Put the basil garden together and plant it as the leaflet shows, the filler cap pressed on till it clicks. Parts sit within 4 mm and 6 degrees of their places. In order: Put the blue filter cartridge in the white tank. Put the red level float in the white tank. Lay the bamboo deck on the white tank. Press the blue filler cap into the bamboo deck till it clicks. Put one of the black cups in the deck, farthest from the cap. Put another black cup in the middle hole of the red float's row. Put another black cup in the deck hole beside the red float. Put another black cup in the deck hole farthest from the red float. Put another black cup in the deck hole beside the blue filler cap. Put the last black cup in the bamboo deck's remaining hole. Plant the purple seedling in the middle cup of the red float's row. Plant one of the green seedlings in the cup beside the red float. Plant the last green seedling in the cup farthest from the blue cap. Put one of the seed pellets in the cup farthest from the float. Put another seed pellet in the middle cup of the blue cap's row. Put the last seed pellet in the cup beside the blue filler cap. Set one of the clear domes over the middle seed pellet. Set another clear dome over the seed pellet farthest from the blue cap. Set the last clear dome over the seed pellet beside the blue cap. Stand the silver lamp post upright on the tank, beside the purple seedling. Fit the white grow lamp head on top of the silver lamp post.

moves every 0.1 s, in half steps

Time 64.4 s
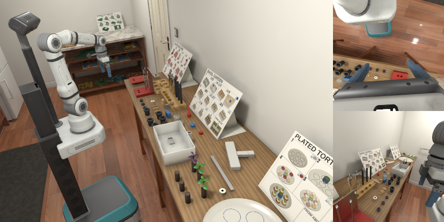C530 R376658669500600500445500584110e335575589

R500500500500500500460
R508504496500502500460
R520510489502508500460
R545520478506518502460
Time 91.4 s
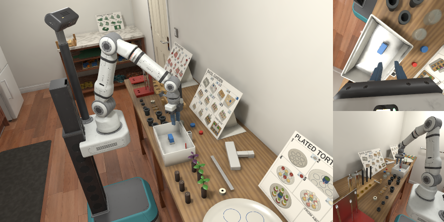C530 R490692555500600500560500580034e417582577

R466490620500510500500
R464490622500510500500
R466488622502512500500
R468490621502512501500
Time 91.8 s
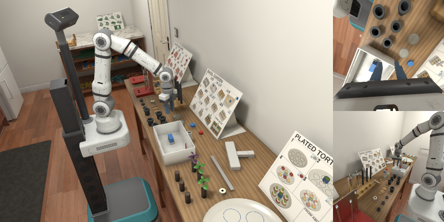C530 R482690582500600499567500574034e407578587

R469490623502512501500
R471490625502512500500
R475488624502512500500
R477488623502512500500
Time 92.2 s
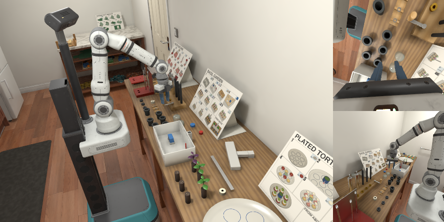C530 R475688608500600499573500568034e400576592

R479490625502512501500
R480490627502512501500
R482490626502514500500
R484490626502514500500
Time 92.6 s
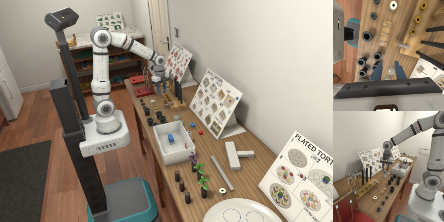C530 R471686635500600499580500560034e401577597

R486488627502512501500
R489488629502512501500
R491490630502512500500
R492490628502512500500
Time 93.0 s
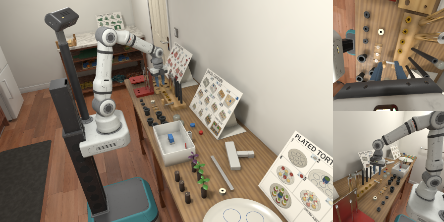C530 R468683663500600499585500553034e406579607

R494490627502514500500
R495490629502514500500
R497488630502512500500
R499488630502510501500
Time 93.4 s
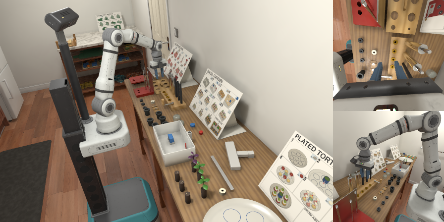C530 R466681690500600499590500544034e411584621

R499490628502510501500
R499492628502512500500
R499490628502512500500
R499492628502510500500
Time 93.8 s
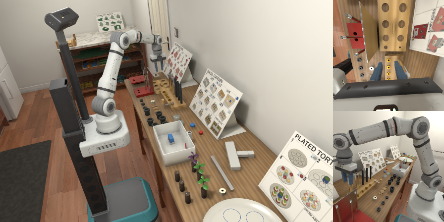C530 R465678718500600500593500537034e417595639

R498504626502508500500
R499522622502508500500
R500556599500508500500
R499590572500508500500
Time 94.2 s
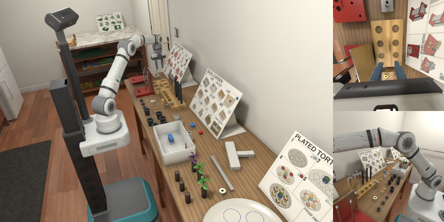C530 R465687741500600499595500531034e422612658

R499608539502506500500
R501610514
R502584500
R501554498
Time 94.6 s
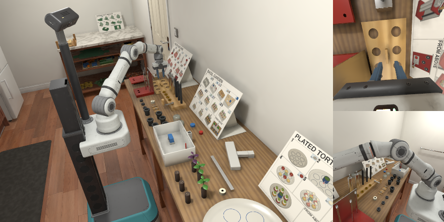C530 R465707744500600500596500529034e424622664

R500524500
R500508500
hold
hold
hold
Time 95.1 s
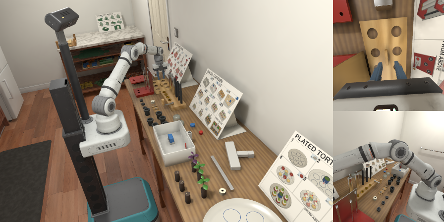C530 R465709744500600500596500529034e424623665

R496514499
R492528500
R490542500500502500500
R494546500
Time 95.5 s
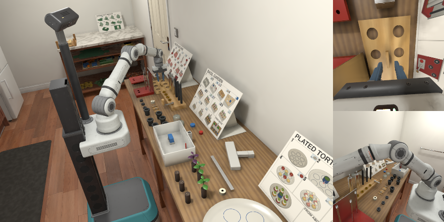C530 R463714744500600500596500529034e424624666

R496546499
R500542500
R500530500
R500518500
